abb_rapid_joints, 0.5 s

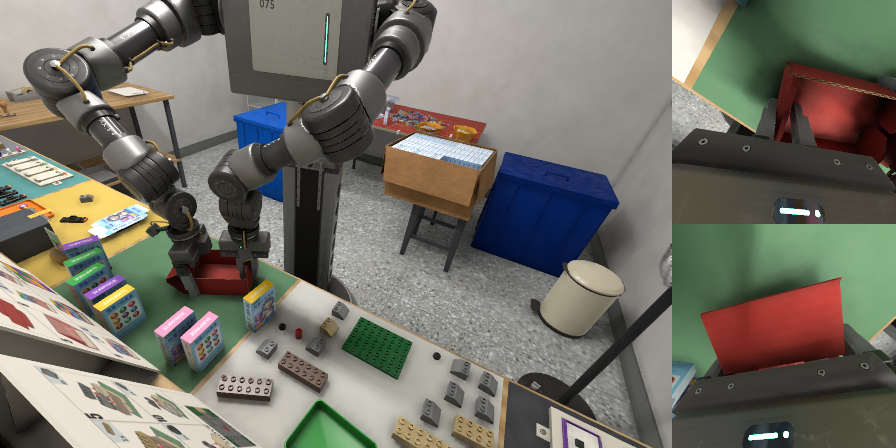R joints 69 21 -117 91 -48 -15 53, 434 -142 14, -3 14 -99, -98 -22 -1, 108. L joints 70 -10 -121 76 -59 -13 11, 406 -30 22, 0 0 -100, 23 -97 0, 20. Torso joints 864. Base. Camera 935 256 592, -81 -11 -57, -20 98 8
T_ROB_R: MoveAbsJ [69.1,21.4,-117.1,90.7,-48.0,-15.2,52.9], vmax, fine, tool0;
T_ROB_R: g_MoveTo 108.0;
T_ROB_L: MoveAbsJ [70.1,-9.8,-120.9,75.8,-59.1,-12.6,11.0], vmax, fine, tool0;
T_ROB_L: g_MoveTo 20.1;
Set_torso [864.4];
Set_base [0.0,0.0,0.0];

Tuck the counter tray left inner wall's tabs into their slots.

T_ROB_R: MoveAbsJ [65.0,19.3,-118.3,83.3,-44.5,-14.3,48.8], vmax, fine, tool0;
T_ROB_R: g_MoveTo 103.2;
T_ROB_L: MoveAbsJ [66.1,-11.3,-123.7,68.4,-55.3,-11.9,6.4], vmax, fine, tool0;
T_ROB_L: g_MoveTo 19.6;
Set_torso [901.6];
